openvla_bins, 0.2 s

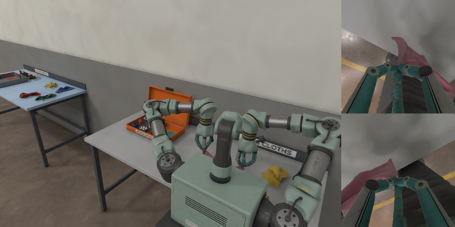R 350 242 1088, -1 90 43, -13 43 -89, 0, tips 0 -9 144, 4 1 142, -6 4 144. L 174 183 1208, -1 90 43, 92 -16 35, 0, tips 0 10 144, 6 -5 143, -5 -4 142. Base. Camera 966, 1 -90 -43

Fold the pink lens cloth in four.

128 129 126 128 128 128 0 128 128 128 128 128 128 128 128 128 126 128 129 128 128 128 0 128 128 128 128 128 128 128 128 128 128 128 128
